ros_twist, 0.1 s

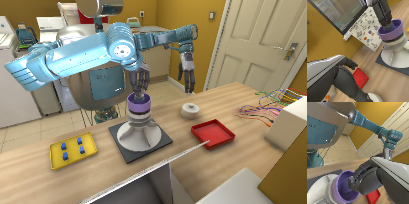R 501 -9 1040, 0 0 -100, -41 91 0, 10, tips 15 33 124, 24 58 125, 6 57 125. L 507 224 1009, 0 0 -100, -91 42 0, 96, tips 15 12 123, 21 -106 124, 4 -106 125. Base. Camera 932 -271 1328, -66 51 -56, 58 81 4

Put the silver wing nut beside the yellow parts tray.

right_twist: {linear: {x: -0.005, y: -0.002, z: 0.042}, angular: {x: 0.00, y: 0.00, z: 0.00}}
right_gripper: {position: 0.000}
right_thumb: {thumb_x: 0.000, thumb_y: 0.000, thumb_z: 0.000}
right_index: {index_x: 0.000, index_y: 0.000, index_z: 0.000}
right_middle: {middle_x: 0.000, middle_y: 0.000, middle_z: 0.000}
left_twist: {linear: {x: 0.000, y: 0.000, z: 0.000}, angular: {x: 0.00, y: 0.00, z: 0.00}}
left_gripper: {position: 0.096}
left_thumb: {thumb_x: 0.000, thumb_y: 0.000, thumb_z: 0.000}
left_index: {index_x: 0.000, index_y: 0.000, index_z: 0.000}
left_middle: {middle_x: 0.000, middle_y: 0.000, middle_z: 0.000}
cmd_vel: {linear: {x: 0.000, y: 0.000}, angular: {z: 0.00}}
